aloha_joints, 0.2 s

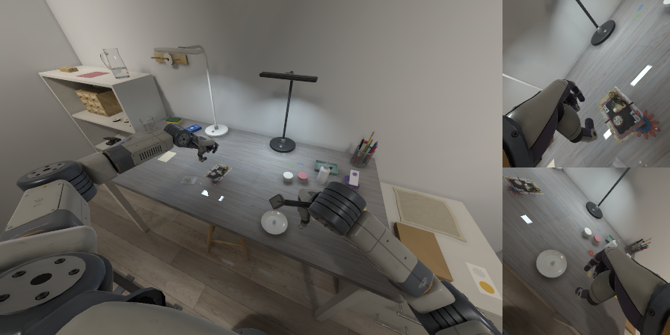R joints 49 15 -56 126 25 -110 56, 446 6 143, 0 0 -100, 97 26 0, 24, tips 15 20 124, 16 75 126, 6 44 74, -10 40 66, -21 40 59. L joints 59 68 -63 82 72 -42 -1, 640 469 94, 15 10 -98, -96 24 -12, 24, tips 17 -20 106, 17 -74 108, 7 -44 74, -10 -40 66, -21 -40 60. Torso joints 615. Base. Camera 127 33 585, 69 30 -66, 39 -92 0
[1.030, 1.192, -1.107, 1.436, 1.264, -0.730, -0.019, 0.25, 0.017, -0.020, 0.106, 0.017, -0.074, 0.108, 0.007, -0.044, 0.074, -0.010, -0.040, 0.066, -0.021, -0.040, 0.060, 0.853, 0.266, -0.984, 2.192, 0.443, -1.921, 0.973, 0.26, 0.015, 0.020, 0.124, 0.016, 0.075, 0.126, 0.006, 0.044, 0.074, -0.010, 0.040, 0.066, -0.021, 0.040, 0.059, 0.615, 0.000, 0.000, 0.000]

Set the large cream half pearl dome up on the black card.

[1.052, 1.253, -1.070, 1.420, 1.376, -0.772, -0.135, 0.26, 0.017, -0.019, 0.106, 0.017, -0.075, 0.108, 0.007, -0.044, 0.073, -0.010, -0.040, 0.066, -0.021, -0.039, 0.060, 0.853, 0.266, -0.984, 2.191, 0.444, -1.921, 0.972, 0.26, 0.015, 0.020, 0.124, 0.016, 0.075, 0.125, 0.006, 0.044, 0.074, -0.010, 0.040, 0.065, -0.021, 0.040, 0.059, 0.615, 0.000, 0.000, 0.000]
